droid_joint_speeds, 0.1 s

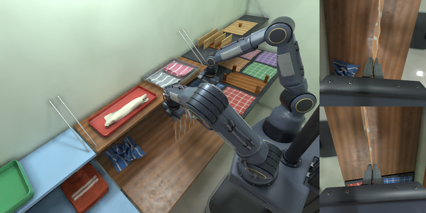R joints -37 38 -33 96 3 48 -83, 502 -119 293, 11 7 -99, 99 0 11, 2. L joints 8 31 18 98 -31 52 -64, 501 178 288, 11 -10 -99, -99 -1 -11, 2. Torso joints 590. Base. Camera 50 659 1013, 55 -48 -69, -72 -69 -10

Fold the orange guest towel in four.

[-0.01, 0.16, -0.13, 0.00, 0.16, -0.56, -0.18, 1.00, -0.07, 0.16, -0.17, 0.00, -0.34, -0.56, 0.20, 1.00, -0.004, 0.000, 0.000, 0.00]
